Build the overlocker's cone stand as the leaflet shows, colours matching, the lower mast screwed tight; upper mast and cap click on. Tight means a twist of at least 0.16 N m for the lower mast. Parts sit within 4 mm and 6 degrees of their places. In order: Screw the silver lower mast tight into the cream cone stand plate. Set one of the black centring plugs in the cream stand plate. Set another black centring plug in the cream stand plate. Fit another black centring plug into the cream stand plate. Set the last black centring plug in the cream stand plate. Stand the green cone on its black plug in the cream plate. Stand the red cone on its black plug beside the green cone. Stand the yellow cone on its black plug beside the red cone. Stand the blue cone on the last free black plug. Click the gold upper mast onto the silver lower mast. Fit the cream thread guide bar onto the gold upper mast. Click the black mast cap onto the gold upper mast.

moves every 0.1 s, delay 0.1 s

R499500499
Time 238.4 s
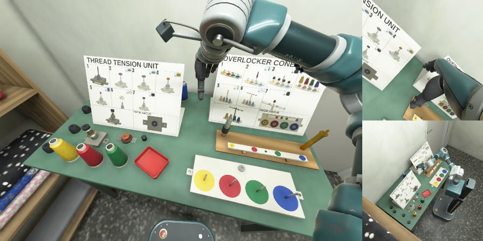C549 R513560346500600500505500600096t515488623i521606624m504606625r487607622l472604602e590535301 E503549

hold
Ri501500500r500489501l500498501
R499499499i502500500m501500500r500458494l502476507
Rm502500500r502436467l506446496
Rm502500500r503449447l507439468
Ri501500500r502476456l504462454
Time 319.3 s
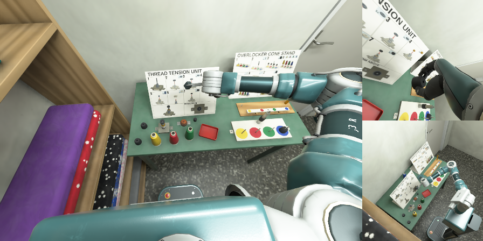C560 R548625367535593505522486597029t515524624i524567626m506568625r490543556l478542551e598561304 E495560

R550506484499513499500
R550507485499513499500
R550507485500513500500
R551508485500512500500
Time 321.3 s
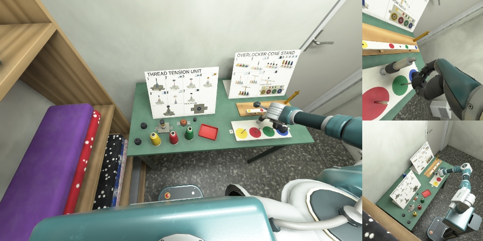C560 R633662343530593481578487561029t516524624i524567626m506568625r490543556l478542551e616566275 E495560

hold
R499499499
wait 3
R498499499t500512498m500495499
hold
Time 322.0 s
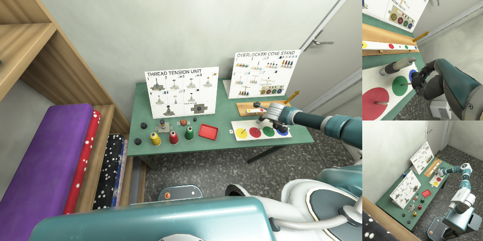C560 R633662343531593481578486561029t515524624i524567626m506568625r490543556l478542551e616566275 E495560

hold
hold
R498503500
R498508501
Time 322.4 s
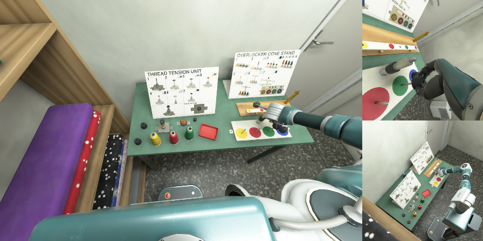C560 R633663344531593481578486561029t515524624i524567626m506568626r490543556l478542551e616566276 E495560

R498511500e495505511
R499514499
R500519499
R499525498
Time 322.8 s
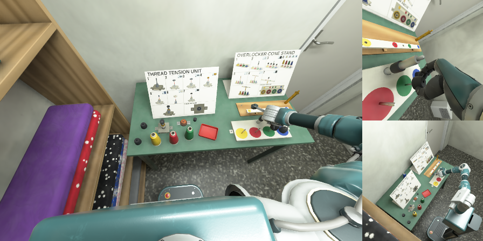C560 R633670344531593481578486561029t515524624i524567626m506568626r490543556l478542551e614569280 E495560

R499523499
R499518499
R499513499
R499509499
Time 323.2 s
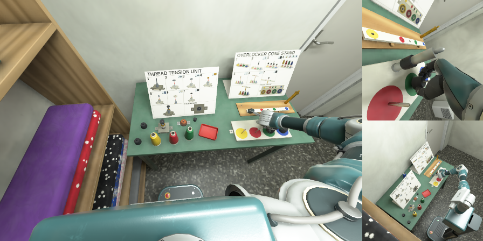C560 R632679344531593481578487561029t515524624i524567626m506568626r490543556l478542551e610574283 E495560

R499505499
Rt502512497
hold
hold
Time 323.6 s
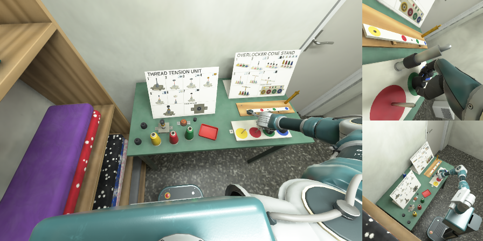C560 R633680344531593481578486561029t515524624i524567626m506568626r490543556l478542551e610575284 E495560

R499498499t501506499i500497499m500497499
R499497499t499500500i500499500m500500501
R499497499t499499500i500501500m500501500
R499494499t500499500i500502500m500502500
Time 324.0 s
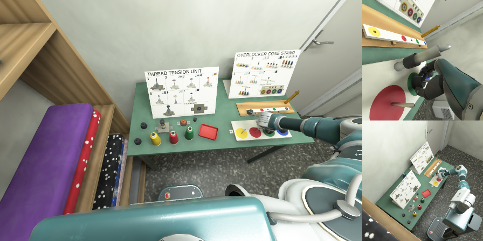C560 R632679344531593481578486561031t514522625i524568626m506569626r490543556l478542551e610574284 E495560

R499484499t500498500i500503500m500503499
R499473499t500497500i500503500m500503500
R497461499500498501500t500493500i500508500m500507500r500498503l501498502
R492454498500496501500t500495500m500506500r500497504l500499503
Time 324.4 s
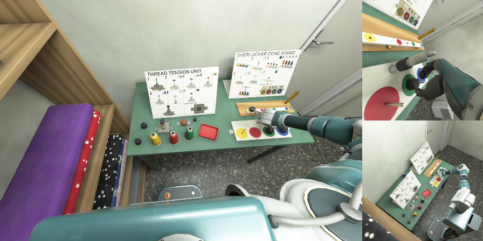C560 R632669344531593482577487562039t514519624i524573626m506573626r490543556l478542551e614568279 E495560

R480455498501495502500r500498506l501498506
R466461500501494502500t501500500l500500504
R454471501501493502500r500500503l500500502
R448480501501492502500r500500502l500500502
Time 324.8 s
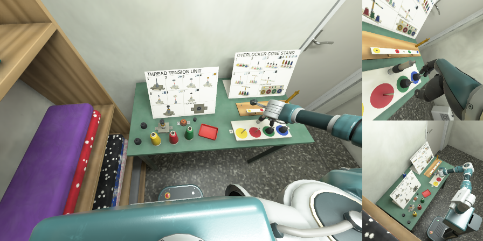C560 R619652344530594486572487568046t515516624i524578626m507578626r490540562l478540556e618562272 E495560

R446488500501491502500r500500502
R445492500501491502500r500500502
R444496500500491503500r500500502l500500501e493503517
R444498500500491503500r500500502e491503521
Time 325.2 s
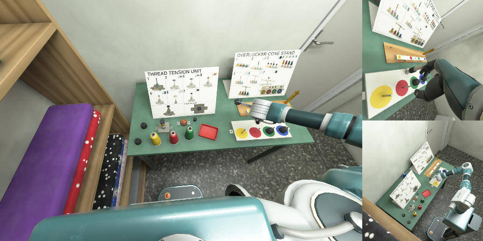C560 R596648345528595491563489577046t515517624i524578626m507578626r490540565l478540558e616563276 E495560

R444500500501490503500
R444501500501490503500l501499501
R445501500500489503500
R445501501500489503500
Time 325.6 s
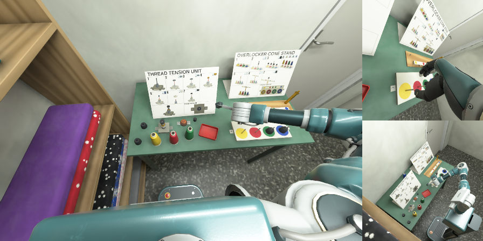C560 R572649345525597496550490586046t515517624i524578626m507578626r490540566l479539559e611566286 E495560

R445502500500489504500
R444502500500489504500
R445501501501489503500
R445501502501489503500e476509526
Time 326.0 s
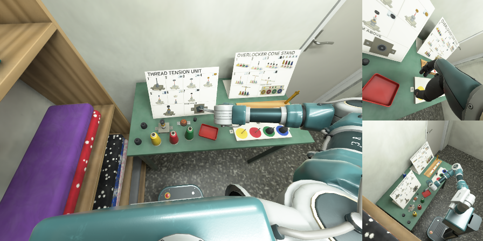C560 R548649346521598500536492593046t515517624i524578626m507578626r490540566l479539559e602572297 E495560

R445502502500489504500e473508526
R445501502499489504500
R445501501499488503500
R445502501500488503500
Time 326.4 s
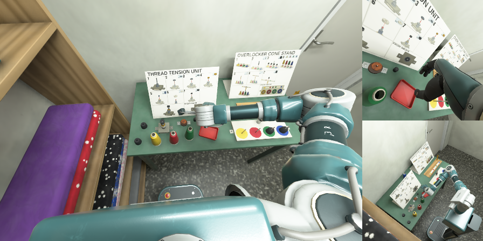C560 R525650347516599503520494598046t515517624i524578626m507578626r490540566l479539559e589576308 E495560

R445502502500489504500
R445501503499489504500
R445501503499489503500
R445501503499490503500
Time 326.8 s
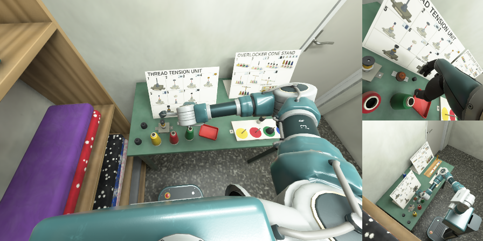C560 R501651348511599504504496600046t515517624i524578626m507578626r490540566l479539559e575579316 E495560

R445501503499490503500
R445502503499490503500
R445503503500490503500
R445504503500490503500
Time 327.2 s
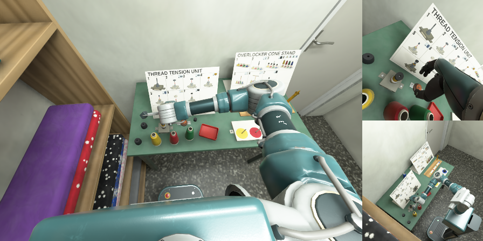C560 R477652350506600503489497599046t515517624i524578626m507578626r490540566l479539559e558582322 E495560

R446506503499491503500
R446509504499491503500
R447514503499491503500
R450519503499492502500
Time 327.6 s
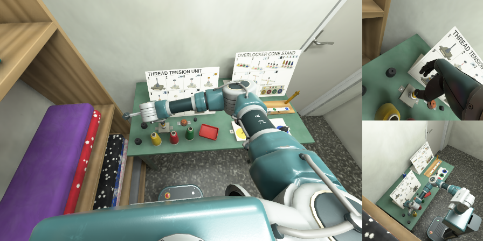C560 R454656352502600502475499597046t515517624i524578626m507578626r490540566l479539559e540585323 E495560

R455526502499493502500
R462532502499494502500
R476533501500496502500e476525484
R489528500501497501500e489526483
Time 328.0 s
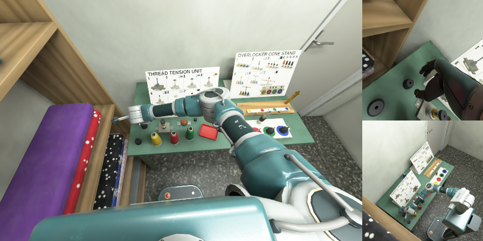C560 R438669353500600500467500594046t515517624i524578626m507578626r490540566l479539559e525592318 E495560

R498517499e497517489
R501506499
hold
hold
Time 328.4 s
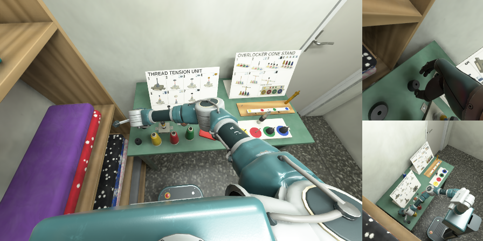C560 R437673353500600500466499594046t515517624i524578626m507578626r490540566l479539559e524597315 E495560

hold
hold
R501500499
R501501499
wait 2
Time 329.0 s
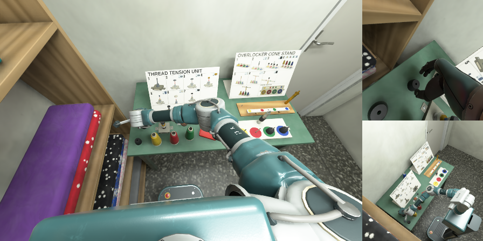C560 R437674353500600501466499594046t515517624i524578626m507578626r490540566l479539559e524597315 E495560

R500499499
hold
R500504499
R501514498e498514490
R501520498499501500500t500503499i500498499m500498499e497519486
R500521498t500508499i499495499m500496499r500500498l500500498
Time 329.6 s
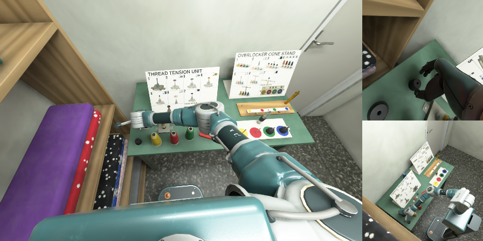C560 R438679353500600500466500594045t515517624i524577626m506577626r490540566l479539559e523601312 E495560

R499515499t500505500i500495500m500495500r500499500l500500501
R499508499i500496500m500495500r500500501l500500501
R500504499t500502500i500496500m500496500r500500501l500500501
R501502499t500503500i500495500m500495500
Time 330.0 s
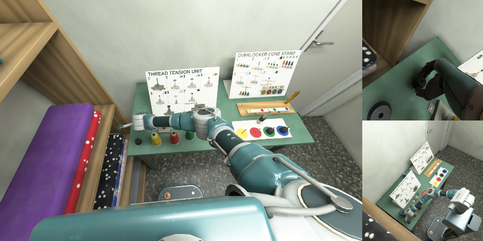C560 R438684353500600499467500594034t515522624i524571625m506572625r490540566l479539560e522603310 E495560

R500501499m500495500
Rt499500500i500501500m499500500
Rt500505499i500500499m500499499r500500499l500500499
Rt501510498i499498499m500497498r500500497l501500497
Ri499496499
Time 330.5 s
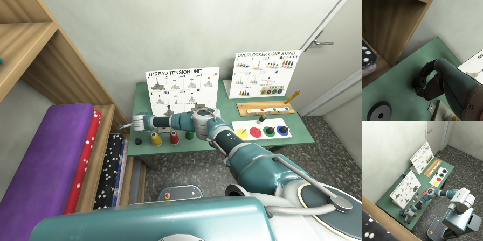C560 R438684353500600500467500594032t515524624i524570625m506571625r490540565l479539559e521603310 E495560

R500492499t500505499i500498500m500497499r500500497
R501477499501501500500t500505499i500497500r500500497l501500497
R506463499501504500500t500506499
R513454498500507500500t500508498i499496499m500496499r500500497
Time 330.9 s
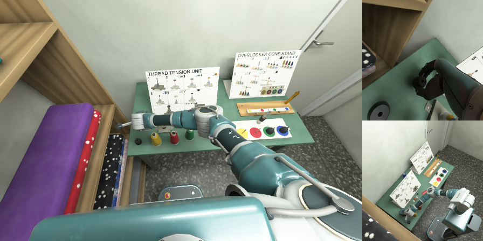C560 R439675352500600501469499595031t515524624i524570625m506571625r490540561l479539555e525600313 E495560

R524452498499509500500t500509498m500495499r500500497l500500498
R535457497499511500500t501510498i499495499m500494499l500500498e536487511
R544465497500512500500r500501497l500501498e540491507
R550472496500512499500e542490505
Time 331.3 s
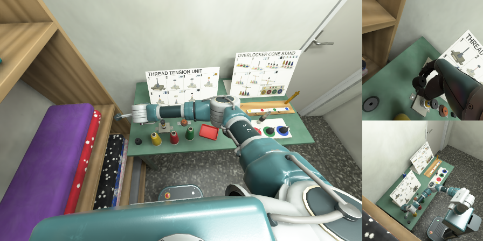C560 R453657352499600500484499599030t515524624i523569625m506570625r490540558l479539553e540594318 E495560

R553478496499513499500t500510498l500501499e542482506
R554484495499514500500e542482503
R555487495500514499500r499501499l500501499e542488497
R556490494499514499500
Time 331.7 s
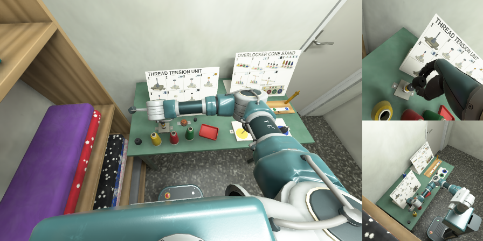C560 R476649350499600501503499600030t515524624i523569625m506570625r490541557l479541552e558588319 E495560

R556493495499515499500
R556495495499516499500r500502499l500501500
R556496495500516499500
R556498495500516500500
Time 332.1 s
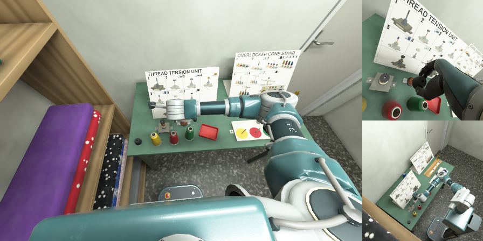C560 R500647349499600500526500597030t515524624i523569625m506570625r490543556l478542551e576586313 E495560

R556499495500516500500
R556500495499516499500
R555501495499516499500
R555502495500516499500
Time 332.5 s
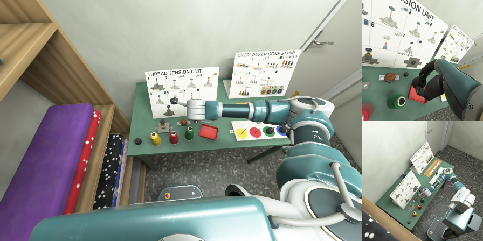C560 R525647347499600500548501588030t515524624i523569625m506570625r490543556l478542551e592582303 E495560

R556502495500515499500
R555502495500515500500
R555502495500515500500
R556503495500515499500
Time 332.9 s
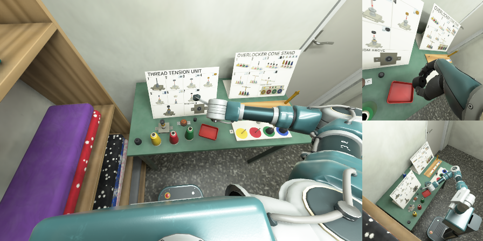C560 R549648346499600500567501574030t515524624i523569625m506570625r490543556l478542551e605577291 E495560

R555504494500515499500
R555504495500515499500
R555504495500514500500
R555505495500513500500
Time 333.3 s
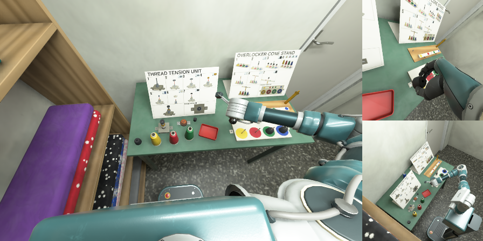C560 R573650344499600500582501558030t515524624i523569625m506570625r490543556l478542551e613571280 E495560

R555507495500512499500
R555508495500512499500
R554511495500511500500
R552514495501510500500
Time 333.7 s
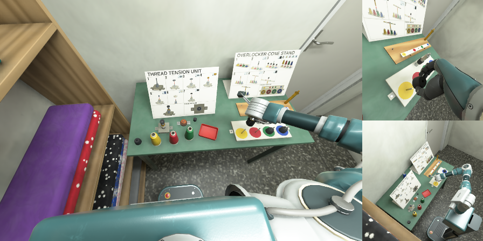C560 R597654343499600500591501542030t515524624i523569625m506570625r490543556l478542551e617567271 E495560

R543518495500508499500
R529520496500505499500
R515516498500503500500
R505507499
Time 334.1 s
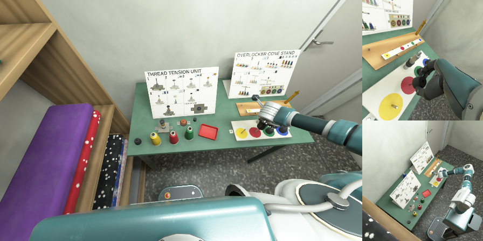C560 R611663342499600500594501534030t515524624i523569625m506570625r490543556l478542551e618567270 E495560

hold
hold
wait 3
R498498499
hold
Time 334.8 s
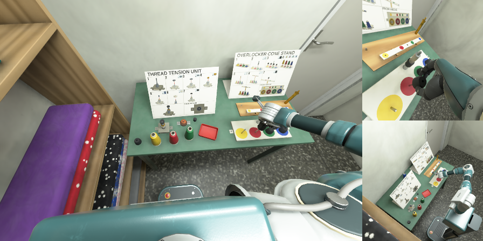C560 R612663341499600500594501534030t515524624i523569625m506570625r490543556l478542551e618567270 E495560

hold
hold
R500504500
R500509500
R499512500
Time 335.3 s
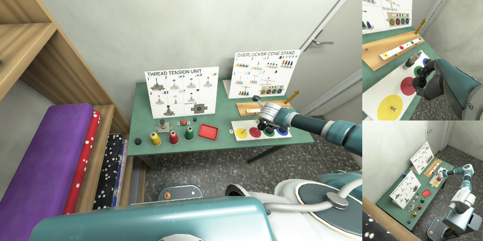C560 R612664342499600500594501534030t515524624i523569625m506570625r490543556l478542551e617568271 E495560

R499514500
R499520499
R499525499
R499522499
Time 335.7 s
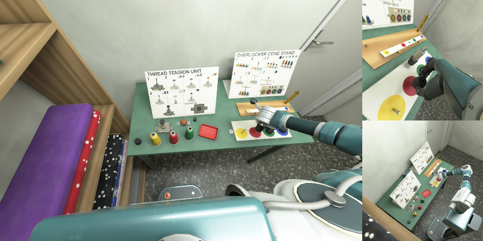C560 R612672342499600500594501534030t515524624i523569625m506570625r490543556l478542551e615573274 E495560

R499517499
R499512499
R499509499
hold
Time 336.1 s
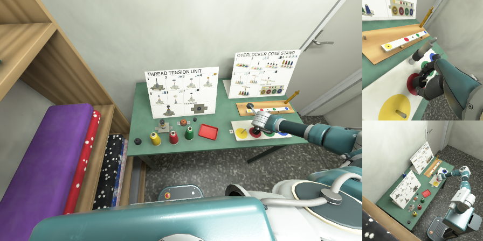C560 R612679342499600500594501534030t515524624i523569625m506570625r490543556l478542551e613576275 E495560

R499501499
hold
hold
R499498499t500505499i500498499m500497499
Rt500499500i500499500m500499500
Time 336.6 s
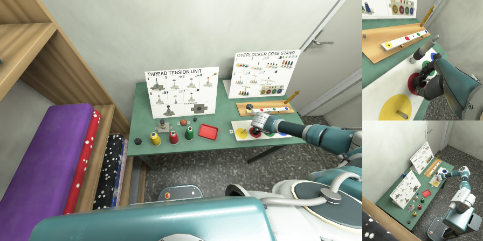C560 R612680342499600500594501534030t515524624i523569625m506570625r490543556l478542551e613577275 E495560

R499497499i500501500m500501500
R499494499t500499500i500502500m500502500
R499484499t500499500i500503500m500503500
R498473499501499500500t500497500i500503500m500503500
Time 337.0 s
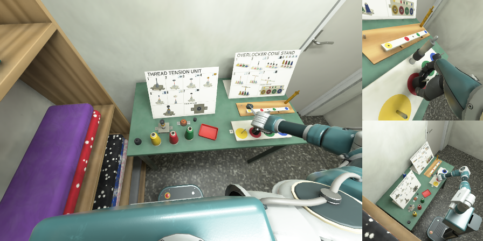C560 R612678342499600500594501534034t515522624i524571625m506572625r490543556l478542551e614575274 E495560

R493462499501496500500t500495500i500505500m500505500r500499504l501498502
R483458498500493500500i500505500l500499503
R467464496499489500500t500497500r500498507l501498505
R453475495500486500500l500499504
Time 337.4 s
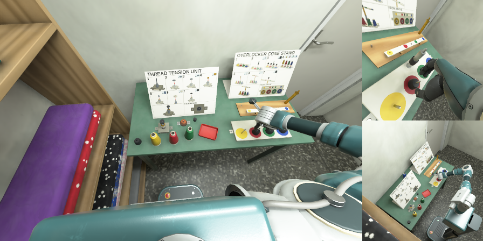C560 R607662342499600501591500541044t515518624i524576625m506577625r490542559l478541553e618567269 E495560

R446483494500484500500r500501503e498498506
R444487495500483500500r500500502l500500502
R443489495500482500500r500500502
R443492493499481500500r500499502l500500502
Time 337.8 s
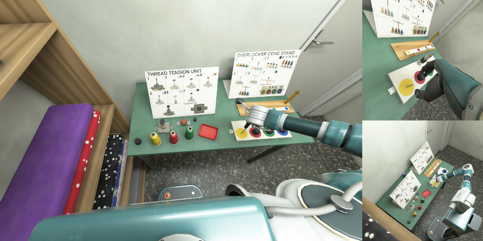C560 R584655340500600501578500562045t515517624i524577625m506577625r490541564l478540557e617568273 E495560

R444492494500480500500
R444493494500479500500r500499501
R443494494500479501500l501500501
R443494494500479501500
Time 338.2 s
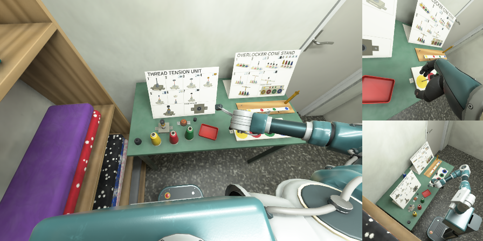C560 R560652337500600500556500583045t515517624i524577625m506577625r490540566l478540559e613573280 E495560

R443494494500478500500
R443495494500477500500e484511523
R443496494500477500500e482510524
R443496494500477500500e480511524
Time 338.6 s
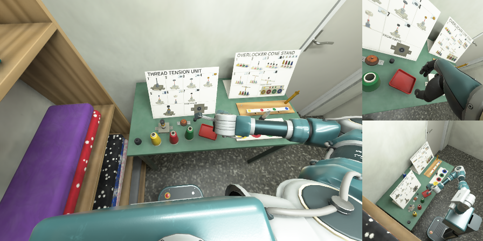C560 R536650335500600500526500597045t515517624i524577625m506577625r490540566l479540560e605579290 E495560

R444496493500477500500e478510524
R444496494500477501500
R443497494500477501500
R443498494500477500500
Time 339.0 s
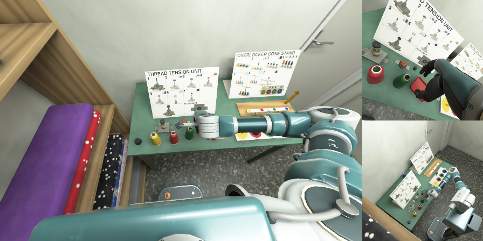C560 R512648332500600500491500600045t515517624i524577625m506577625r490540566l479540560e594584301 E495560

R443499494500477500500
R443500494500477501500
R444501494500478501500
R444503494500479500500
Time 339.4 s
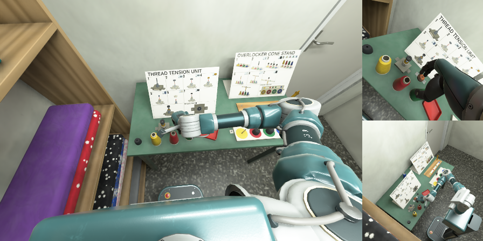C560 R487648330500600500458500591045t515517624i524577625m506577625r490540566l479540560e578587311 E495560

R444505494500479500500
R444506494500479501500
R445509494500481501500
R445513494501482501500
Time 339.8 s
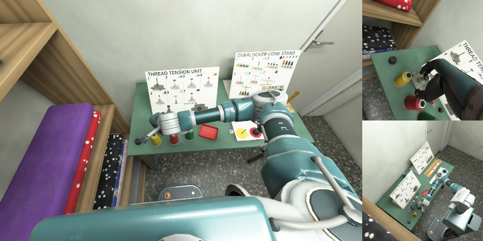C560 R463651327500600500432500573045t515517624i524577625m506577625r490540566l479540560e560588319 E495560

R447518494501482501500
R450524494500483501500
R457532495500485500500
R466538496500487500500
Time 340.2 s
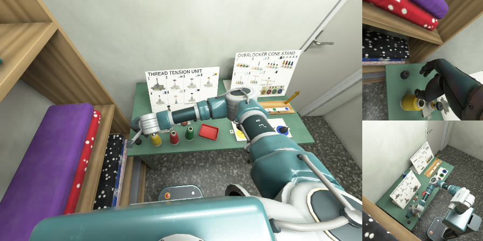C560 R441660325500600500415500553045t515517624i524577625m506577625r490540566l479540560e540591320 E495560

R479537497500491501500
R491531498500495501500
R498518499500498501500
R500506500
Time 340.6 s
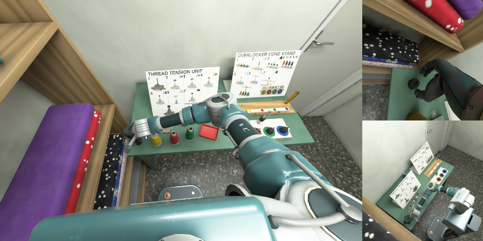C560 R434674325500600500409500542045t515517624i524577625m506577625r490540566l479540560e533595318 E495560

hold
hold
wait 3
R501500498
hold
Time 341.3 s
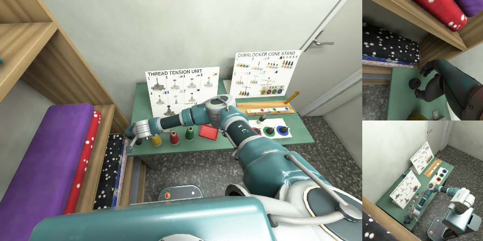C560 R433674325499600500409499542045t515517624i524577625m506577625r490540566l479540560e533595317 E495560

R500500499
hold
hold
R497509502
R495518504t500501500i500499500m500499500
